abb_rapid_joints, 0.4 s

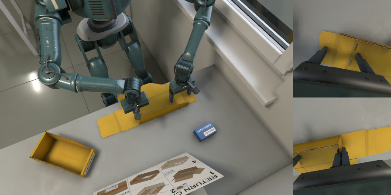R joints 70 25 -83 81 -109 86 62, 510 -106 59, 2 0 -100, -11 -99 0, 2. L joints 86 26 -115 80 -94 60 51, 524 139 15, 9 -1 -100, -10 -99 0, 90. Torso joints 372. Base. Camera 892 -261 907, -44 24 -87, 51 86 -1
T_ROB_R: MoveAbsJ [70.2,24.8,-82.6,81.1,-108.6,85.7,62.0], vmax, fine, tool0;
T_ROB_R: g_MoveTo 2.2;
T_ROB_L: MoveAbsJ [85.5,26.0,-114.6,79.8,-93.7,59.6,50.7], vmax, fine, tool0;
T_ROB_L: g_MoveTo 90.1;
Set_torso [372.1];
Set_base [0.0,0.0,0.0];

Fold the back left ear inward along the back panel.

T_ROB_R: MoveAbsJ [68.6,18.7,-78.9,74.2,-110.6,87.8,101.0], vmax, fine, tool0;
T_ROB_R: g_MoveTo 0.0;
T_ROB_L: MoveAbsJ [83.9,26.2,-114.6,78.7,-93.6,57.6,50.0], vmax, fine, tool0;
T_ROB_L: g_MoveTo 90.0;
Set_torso [371.2];
Set_base [-0.1,0.2,0.0];
